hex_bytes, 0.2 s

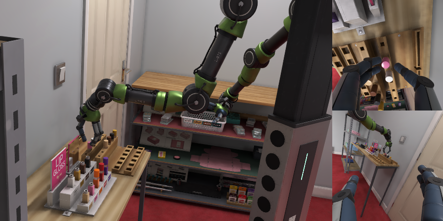R 270 592 1850, -77 -1 -63, -57 -43 70, 126, tips 0 -75 146, 12 74 147, -12 74 147. L -257 611 1401, 0 100 0, -89 0 45, 28, tips 0 23 146, 12 -22 147, -12 -22 147. Base. Camera 705, 3 31 95, 100 -10 0

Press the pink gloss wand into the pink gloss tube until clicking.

8008008008008008000008008008008008008008008008008027F7874800800800D2C8007F380080080D800800813800800800800
